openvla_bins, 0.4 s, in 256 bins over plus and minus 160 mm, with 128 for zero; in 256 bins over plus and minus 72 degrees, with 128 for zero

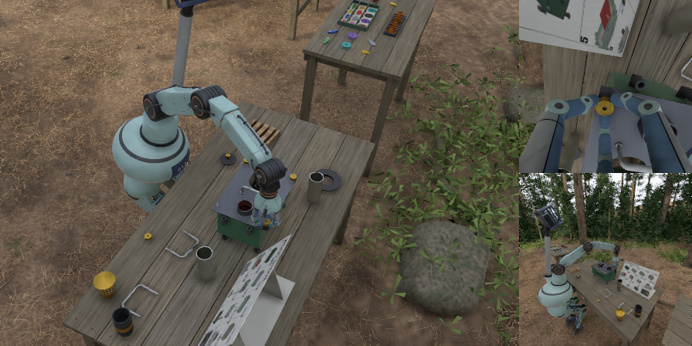R 24 171 1772, -4 70 71, -75 -49 44, 22, tips 0 -19 146, 16 8 146, -17 9 146. Base. Camera 1575, 5 -70 -71

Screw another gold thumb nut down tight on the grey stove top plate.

128 128 128 128 128 128 56 128 121 130 137 132 130 120 133 131 128 128 128
